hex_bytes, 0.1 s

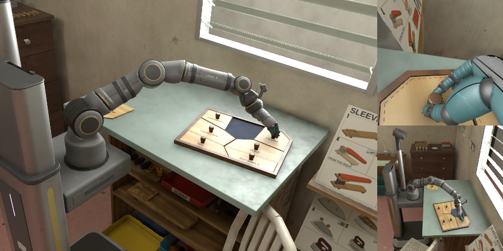R 363 691 1118, 44 87 22, 44 0 -90, 6, tips 13 27 105, 13 54 105, 6 38 53. Base. Camera 1588, 4 52 85, 100 -8 0

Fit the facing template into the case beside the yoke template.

8048007F7800800800E747FF7ED801802816802800800800800800800
